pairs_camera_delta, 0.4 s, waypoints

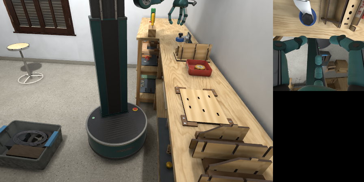R 274 -462 1079, -8 88 46, -45 38 -81, 60, tips 0 -38 152, 33 19 152, -33 19 152. Base. Camera 1244, 3 -83 -56

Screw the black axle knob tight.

position x=-16 y=+1 z=-9 rotation rx=-0.5 ry=-0.2 rz=+0.8 grip=-1 thumb thumb_x=+0 thumb_y=+0 thumb_z=+0 index index_x=+0 index_y=-1 index_z=+0 middle middle_x=+0 middle_y=+1 middle_z=+0 | base forward=+0 left=+0 turn_left=+0.0
